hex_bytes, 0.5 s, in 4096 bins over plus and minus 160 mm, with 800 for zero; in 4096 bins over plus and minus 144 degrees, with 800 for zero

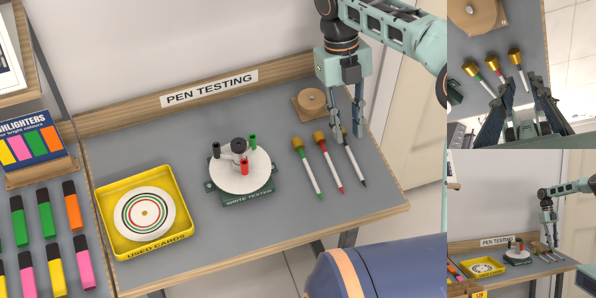R 189 1099 774, 11 92 -38, 96 0 29, 29. Base. Camera 1159, -5 83 56, 100 6 0

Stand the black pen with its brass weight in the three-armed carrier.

89980698D800800800CAE800800800
